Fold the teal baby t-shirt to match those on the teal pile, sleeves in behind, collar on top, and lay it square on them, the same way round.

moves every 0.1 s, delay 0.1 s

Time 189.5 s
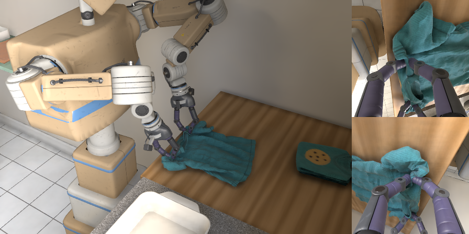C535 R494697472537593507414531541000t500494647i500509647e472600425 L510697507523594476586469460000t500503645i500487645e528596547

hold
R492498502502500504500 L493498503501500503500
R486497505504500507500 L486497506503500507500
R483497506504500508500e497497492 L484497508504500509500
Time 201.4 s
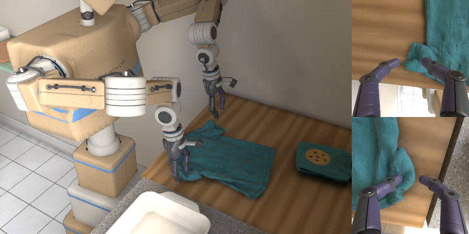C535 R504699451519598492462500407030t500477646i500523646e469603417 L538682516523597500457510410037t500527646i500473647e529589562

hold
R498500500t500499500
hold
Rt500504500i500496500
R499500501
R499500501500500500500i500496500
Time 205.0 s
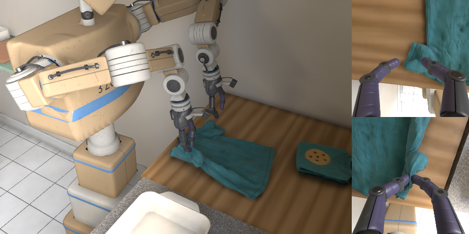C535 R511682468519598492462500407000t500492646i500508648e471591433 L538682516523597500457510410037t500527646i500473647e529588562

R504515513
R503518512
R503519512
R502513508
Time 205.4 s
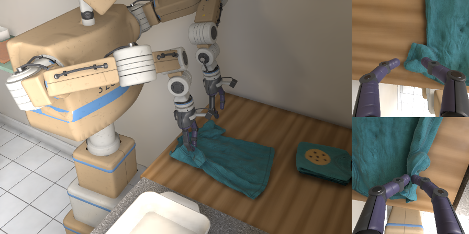C535 R513689473519598492462500407000t500492646i500508648e474597439 L538682516523597500457510410037t500527646i500473647e529588562

hold
hold
hold
hold
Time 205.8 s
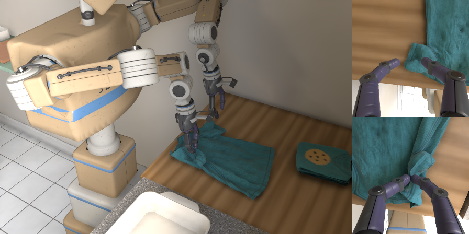C535 R513691475519598492462500407000t500492646i500508648e474598440 L538682516523597500457510410037t500527646i500473647e529588562

R499502500501500500500 L499505500499499501500
R499505500502500499500 L499511501498498501500
R499506500502500499500 L500513501497498501500
R498506500502499499500 L500513501496498501500
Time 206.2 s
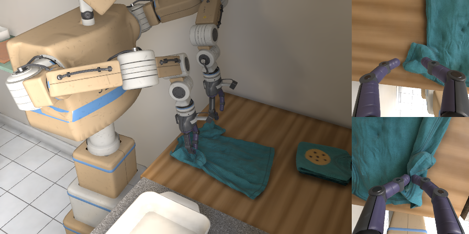C535 R513693475520598494462502407000t500492646i500508648e474600439 L538685517522598498458508410037t500527646i500473647e531592564

R499506501502499499500 L500513501496498501500
R499505501503499499500 L499513501497498501500
R499505500 L500512501497498501500
R498505500502500499500 L500512501497498501500
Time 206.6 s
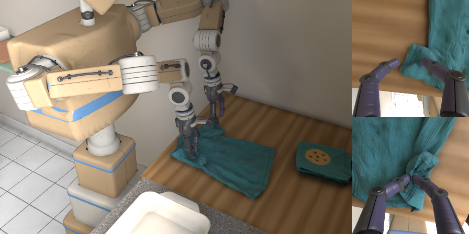C535 R514696476521598497464505407000t500492646i500508648e474602437 L539691517520598494461503408037t500527646i500473647e532597567

R498503501 L499507501498498501500
hold
hold
hold
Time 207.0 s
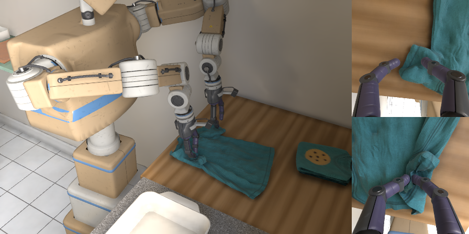C535 R514697476522598499464507407000t500492646i500508648e475603436 L539694517519598492463500407037t500527646i500473647e533599568

R499499499 L499498499
hold
Rt500532479i500455464 L499500499
Rt500518489i500471480 L498502499
R499498500t500496498i500499495 L498504500
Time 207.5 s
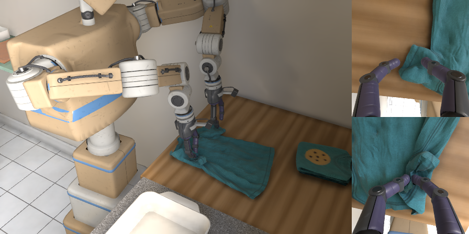C535 R514698476522598499464507407000t500492646i500508648e475603436 L539695517519598492463500407037t500527646i500473647e533599568

Rt500485500i500514499 L498506500
R499498501t500483501i500516500 L498506500
Ri500516502 L498506500
Rt500496501i500507501 L499505500
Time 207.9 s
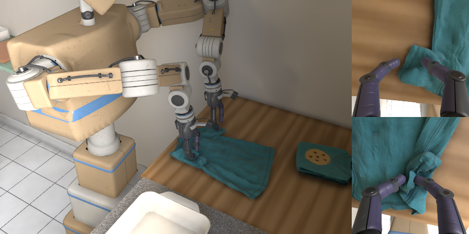C535 R514697476522598499464507407025t500478646i500519646e475603437 L539698517519598492463500407037t500527646i500473647e533601567

R498498500t500501500i500502500 L499505500
R498495499 L498505500
R499488498
R499481497 L499499499
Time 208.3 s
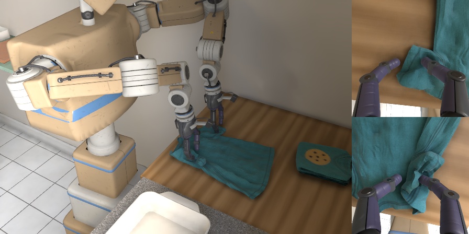C535 R514696476522598499464507407030t500477646i500523646e474601436 L539700517519598492463500407037t500527646i500473646e534603567

R499479497
R499479497 Lt500500501
R498479497
R498480496
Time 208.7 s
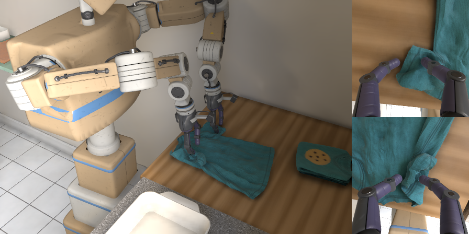C535 R514688475522598499464507407030t500477646i500523646e473595435 L539700517519598492463500407037t500527646i500473647e534603567

R499480496
R499483497
R499490499
R498496500
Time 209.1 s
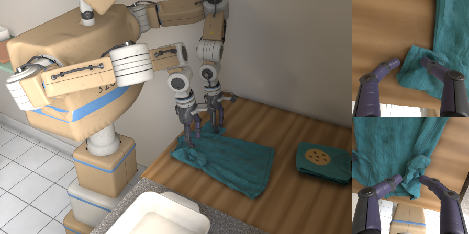C535 R514680474522598499464507407030t500477646i500523646e471591434 L539700517519598492463500407037t500527646i500473647e534603567

hold
hold
R500505493499500500500
R502510487498500501500
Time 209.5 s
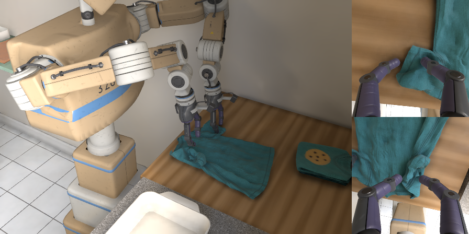C535 R514681473522598498464506407030t500477646i500523646e471592433 L539700517519598492463500407037t500527646i500473647e534603567

R503512485498501501500
R503513485497501501500
R503513485497501501500 Lt500501500
R502512486497500501500
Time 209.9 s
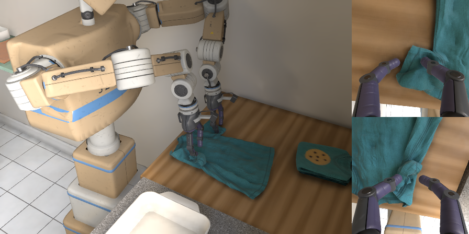C535 R516688466519598494462501407030t500477646i500523646e472595433 L539700517519598492463500407037t500527646i500473647e534603567

R501510491
R500509496
R500508498
R500507499
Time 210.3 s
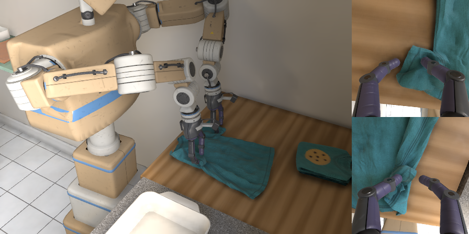C535 R517692464519598493463500407030t500477646i500523646e473598433 L539700517519598492463500407037t500527646i500473647e534603567

R500508500
R499507500
R499504499
hold
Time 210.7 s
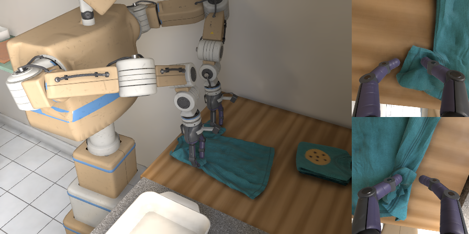C535 R517695464519598493463500407030t500477646i500523646e474601433 L539700517519598492463500407037t500527646i500473647e534603567

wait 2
R499499500t500504500i500495500 L498499499t500495500i500505500
R499500500
R499501500t500504500i500495500 L498499498t500495500i500505500
R499501501t500504500i500495500 L498499498t500495500i500505500
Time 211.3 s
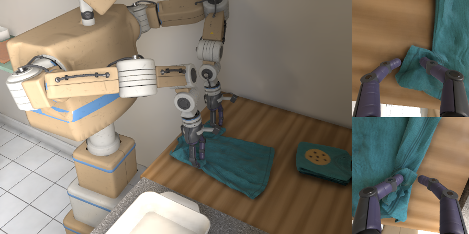C535 R518696464519598493463500407021t500481646i500519646e474601433 L539700517519598492463500407028t500523646i500478647e534603566

Rt500504500i500495500 Lt500495500i500505500
R499499501t500504500i500495500 L498499499t500495500i500505500
R499498502t500504500i500495500 L498499498t500495500i500505500
R499498502t500504500i500495500 L498499498t500495500i500505500
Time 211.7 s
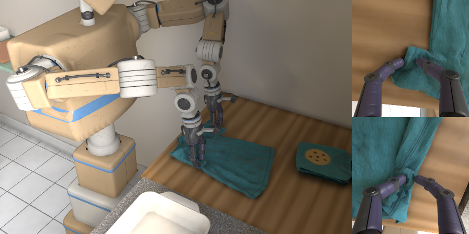C535 R518696465519598493463500407012t500485646i500514647e474601434 L538700516519598492463500407018t500517646i500482647e534603566

R499498501t500504500i500495500 Lt500495500i500505500
R499499501t500504500i500495500 L498499499t500495500i500505500
R499499502t500504500i500495500 L497499498t500495500i500505500
R499499502t500504500i500495500 Lt500495500i500505500
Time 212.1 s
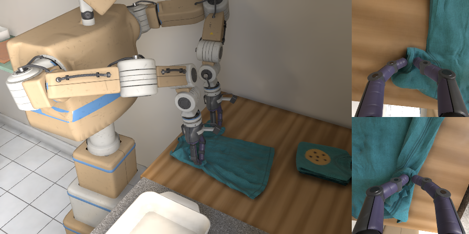C535 R518696466519598493463500407001t500491646i500508647e474601435 L538700516519598492463500407005t500511646i500489647e534603565

Rt500505500i500495500 L498499498t500495500i500505500
Rt500505500i500494500 Lt500495500i500506500
Rt500506499i500493499 L498500499t500495500i500507499
Rt500503499i500494498 Lt500499500i500508499
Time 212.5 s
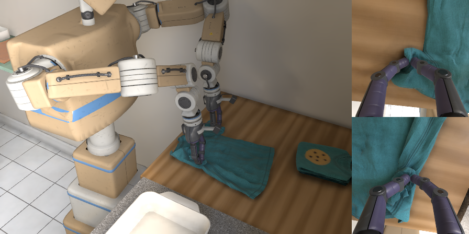C535 R518696466519598493463500407000t500492647i500508649e474602435 L538700515519598492463500407001t500507647i500490648e534603565

Rt500516492i500475487 Lt500491496i500514494
Rt500528483i500459471 Lt500478488i500532481
Rt500536475i500450457 Lt500467478i500545465
Rt500533476i500453458 Lt500465475i500548460
hold
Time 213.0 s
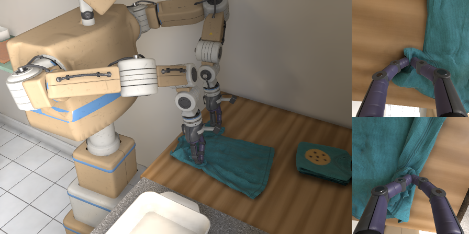C535 R518696466519598493463500407000t500496645i500505648e474602435 L538700515519598492463500407000t500507647i500491648e534603564

R499495500t500531477 L499498499
R500491501t500531478 L498494499
R501489502 L498490499
R501488503 L498488499t500470481i500543469
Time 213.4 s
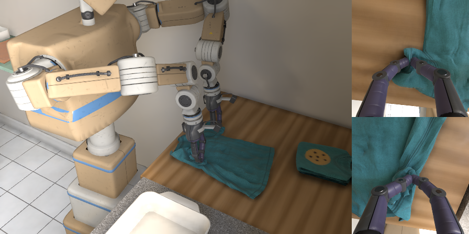C535 R519693467519598493463500407000t500497645i500505648e474600436 L538698515519598492463500407000t500507647i500491648e533602565

R501488503 L498488498t500475486i500536477
R501489502 L498489498t500481490i500528484
R501492501 L498492499
Rt500503499i500492495
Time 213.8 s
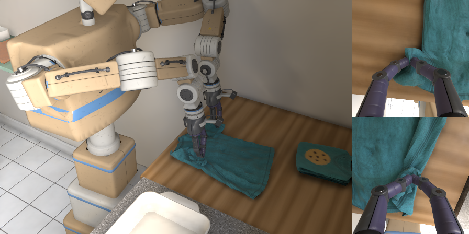C535 R520689468519598493463500407000t500497645i500505648e474598437 L538694514519598492463500407000t500507647i500491648e533599565

Rt500502499i500493496 L499498499
Rt500503498i500491495
Rt500510494i500481489
Rt500509495i500483491
R498498500t500505497i500490494
Rt500501499i500495497
Rt500500499i500496498
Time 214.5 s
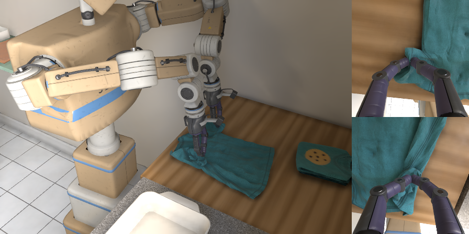C535 R520689468519598493463500407000t500494645i500507647e474598437 L538694514519598492463500407000t500507647i500491648e533599565

hold
R498499498501500499500t500500499i500497498
R496500496504500498500t500493500i500505499
R495501494506499498500t500484501i500515500
R495500493507498498500t500482501i500518501
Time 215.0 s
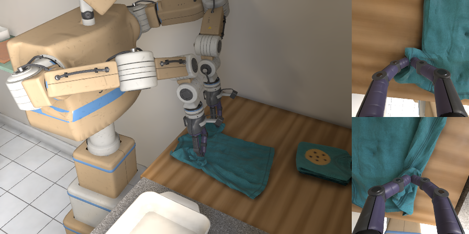C535 R519689467521598496463504407002t500490645i500509646e473598431 L538694514519598492463500407000t500507647i500491648e533599565

R495500493506498497500t500488501i500513501
R495500494506499497500t500496500
R495501494507499497500
R495501494507499498500t500501500i500500499
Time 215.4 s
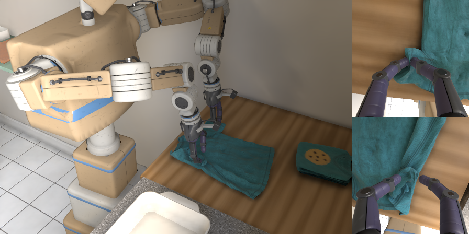C535 R518690465525597505465514407032t500475646i500524647e470599421 L538694514519598492463500407000t500507647i500491648e533599565

R495501494507499498500
R497503496506498497500t500501500
R497506498506498497500i500499500
R498507498506499498500
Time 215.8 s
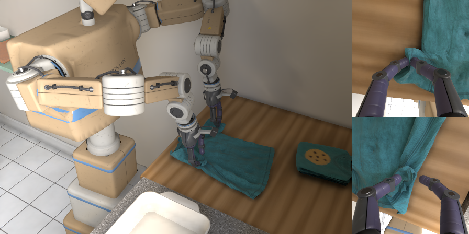C535 R517692463528595515468524408030t500476646i500523646e467602413 L538694514519598492463500407000t500507647i500491648e533599565

R498507498506499498500t500501500
R498507498505499497500i500499500
R498505499504499498500
hold
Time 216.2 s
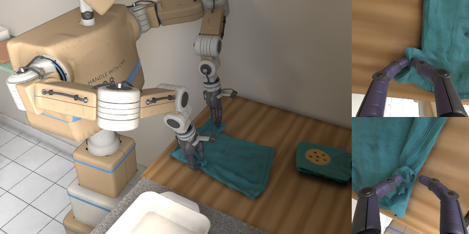C535 R517695462531592523471532410029t500477646i500522646e465606407 L538694514519598492463500407000t500507647i500491648e533599565

hold
hold
hold
R500499502t500504500i500496500
R500500503501500500500i500495500
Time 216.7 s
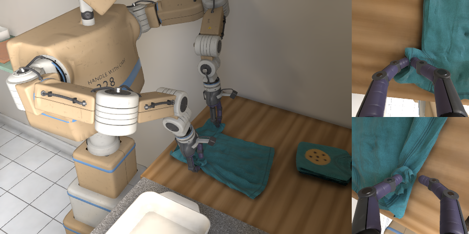C535 R517695462531592524471533410028t500477646i500522646e465607407 L538694514519598492463500407000t500507647i500491648e533599565

R501500504t500504500
R501500504t500504500i500495500
R500500505t500504500i500495500
R500500505t500504500i500495500
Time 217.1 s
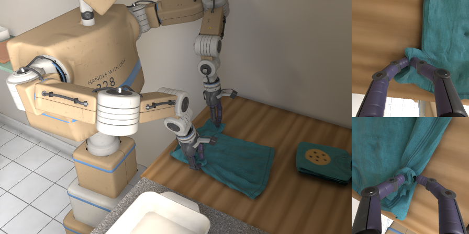C535 R518696464531592525471534411017t500483646i500516647e466607408 L538694514519598492463500407000t500507647i500491648e533599565

R501500504t500504500i500495500
R501500504t500504500i500495500
Rt500504500i500495500
Rt500504500i500495500
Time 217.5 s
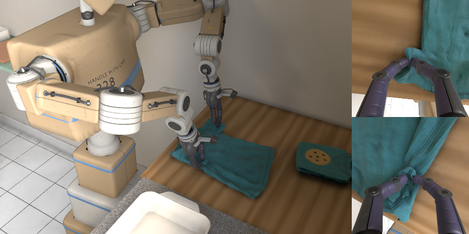C535 R519696466531592525471534411006t500488646i500511647e467608410 L538694514519598492463500407000t500507647i500491648e533599565

Rt500504501i500495500
Rt500504501i500495500
Rt500505500i500495500
Rt500506500i500494500
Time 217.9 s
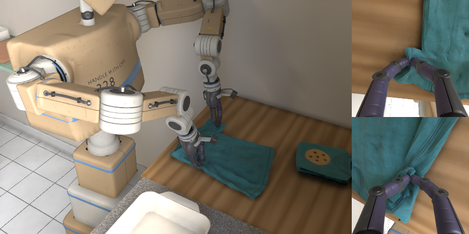C535 R519696466531592525471534411000t500493647i500506647e467608410 L538694514519598492463500407000t500507647i500491648e533599565

Rt500506499i500494499
Rt500514493i500479489
Rt500527483i500461473
R500495501499500500500t500535474i500451457
R501491503498500500500t500534475
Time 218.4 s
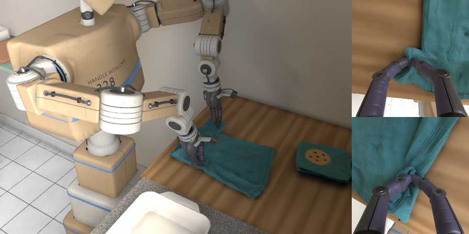C535 R519696466531592525471534410000t500496646i500506648e467607410 L538694514519598492463500407000t500507647i500491648e533599565

R501489504497501501500
R501488504497501501500
R501488504497501501500
R501488504497501501500
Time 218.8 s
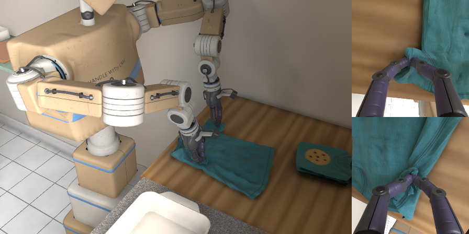C535 R520692467530593521470530409000t500497646i500506648e468604414 L538694514519598492463500407000t500507647i500491648e533599565

R501491502
hold
hold
Rt500499500i500498498
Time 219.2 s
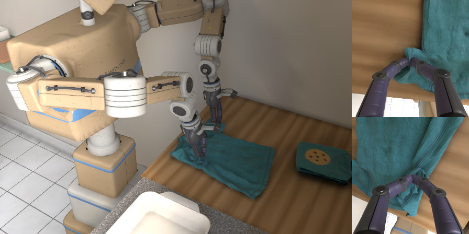C535 R520690468529594518469528409000t500497646i500506648e469602416 L538694514519598492463500407000t500507647i500491648e533599565

Rt500498500i500499498
R498499500t500498500i500499498
Rt500510495i500483491
Rt500513493i500479489
Rt500506497i500490495
Rt500502499i500495498
R501495496499500499500t500498499i500498498 L497495497
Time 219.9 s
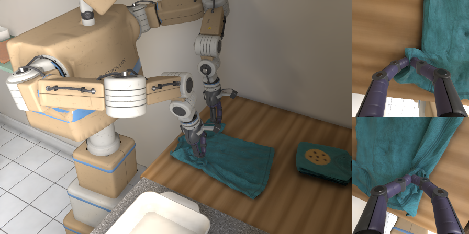C535 R520690468529594518469528409000t500495646i500507647e469602416 L538694514519598492463500407000t500507647i500491648e533599565

R504490489497500497500t500489500i500509500 L495490493
R506487485496500495500t500480500i500519500 L494487490
R506487484496500494500t500480500i500521500 L493486489
R506487485496500495500t500487500 L493487489
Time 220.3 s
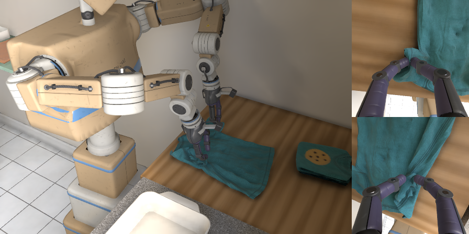C535 R523686463535593514470525408028t500476646i500521647e467599414 L536690511519598492463500407000t500507647i500491648e532596562

R507486484496501495500t500495500i500507500e495489496 L493487490e495490489
R509490484496501495500i500502500e497492498 L493488488
R511496485495501495500 L492491486499500500500
R513501484494502495500t500501500 L492494485498501501500
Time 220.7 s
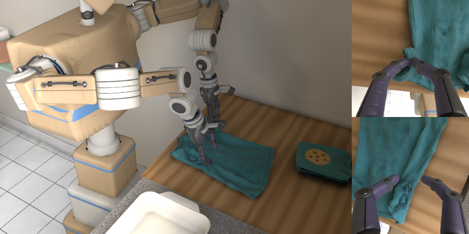C535 R528682456541591508471521407040t500471646i500528647e466595414 L533686505519598492463500407000t500507647i500491648e530592557

R514502484493502494500 L492495485
R513501484493502494500i500499500 L492494485499500500500
R513501483493503495500 L491493484498500500500
R513501483493503495500 L490496484
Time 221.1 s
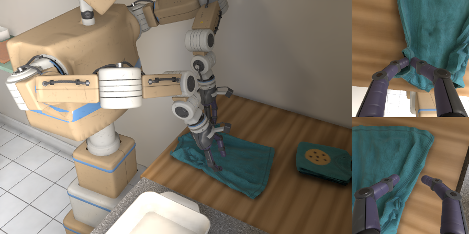C535 R534683448548588497469514406038t500472646i500527647e467596415 L530684499518598490462497408000t500507647i500491648e528592552

R514501484493502494500 L491501485498500501500
R514501484494502494500 L492504485
R513501484494502495500 L491505485498501500500
R512503487494502495500 L491505485498501500500
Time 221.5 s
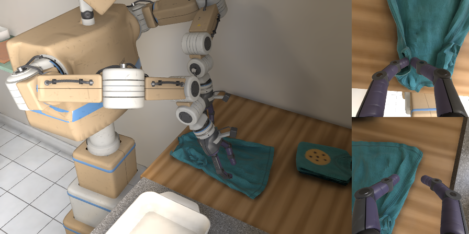C535 R541684441554583488467508406038t500472646i500527647e468598417 L527685492517598487462495408000t500507647i500491648e527594547

R510506492495502496500 L491504485
R510507495496502496500 L492506486499500501500i500528485
R510507495497501496500 L493509488
R509508495497501497500 L493511489
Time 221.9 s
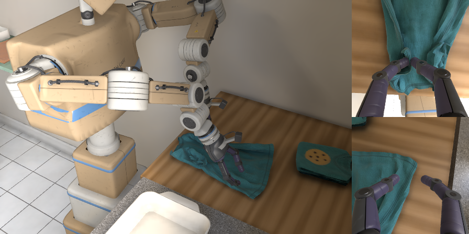C535 R547688437559579481465503406038t500472646i500527647e470602420 L523689485516598486461493408000t500507647i500491648e525597541

R509508495497502497500 L493512489
R509507495497502496500 L493512489
R509507495497501496500 L494511490
R506505497497501497500 L495508493
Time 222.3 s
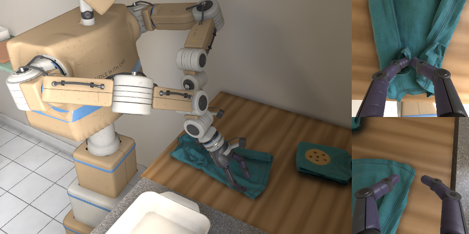C535 R551692435562575476463501407038t500472646i500527647e472607423 L521695480516598486461493408000t500507647i500491648e524601536

R502502499
L498499500
hold
hold
hold
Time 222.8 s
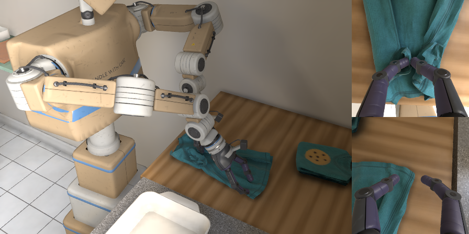C535 R551692434562574475462500407038t500472646i500527647e473608424 L521695480516598486461493408000t500507647i500491648e523602535

hold
R500502500 L499498499499500500500t500484492i500524487
R501506500 L498497498498501500500t500496496i500510493
R501508500 L498496498498501500500t500510499i500493498
R500508500 L498496498498500501500t500515499i500486499
R501508500e501514499 L498496498498500501500t500516500i500484500
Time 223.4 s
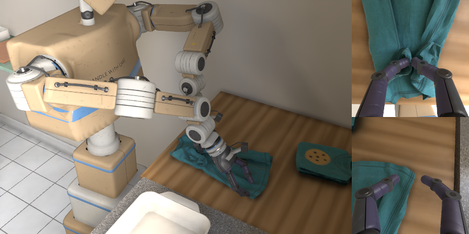C535 R552696434562574475462500407038t500472646i500527647e473611425 L520694478515597483461490409012t500515646i500487646e524602536

R501508500 L498497498498501501500t500509500i500490500
R500505499 L498497497498501501500t500502500i500496500
R499503500 L497496497497500501500
R499502500 L496495495497500501500t500496499i500506499
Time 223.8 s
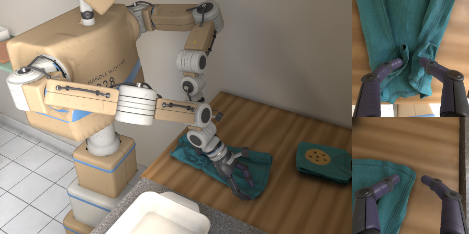C535 R553699434562574475462500407038t500472646i500527647e473614424 L520694477514597480460487409030t500524646i500477646e524602537

R499502501 L496495494497501501500t500491497i500515495
R499502501 L496494493497501501500t500500501i500499501
R499502500 L496494493497501501500
R498501500 L495494492497500501500t500505502
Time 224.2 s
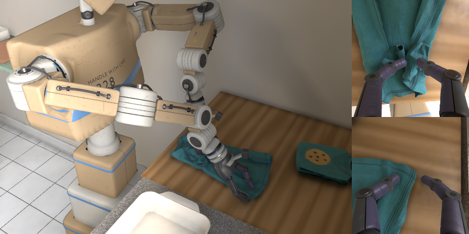C535 R553700434562574475462500407038t500472646i500527647e473615425 L519692474512596476460483410020t500520645i500483645e525601537

L495494493498500501500
L497496496i500499500
Rt500501501 L499498499499500500500
L499499500
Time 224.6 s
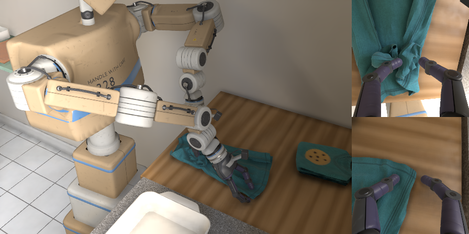C535 R553701434562574475462500407038t500472646i500526647e473615425 L517690472511596474460480411029t500523646i500478647e524601537

hold
Rt500501500
Rt500506500i500495500 L499496501501500500500
R500499501 L499490502502500499500
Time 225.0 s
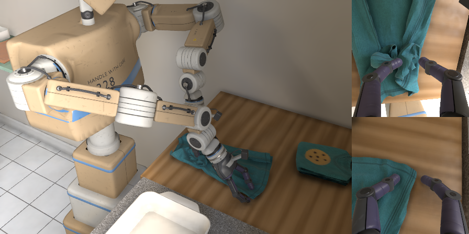C535 R553701434562574475462501407036t500474647i500526647e473615425 L517690472511596474460480411029t500523646i500478647e524601537

R500499502t500506500i500495500 L499486502503500499500
R499499502t500506500i500495500 L498485501503499499500
R499499502t500506500i500495500 L498485501503499499500
Rt500507500i500495500 L499485502503499498500
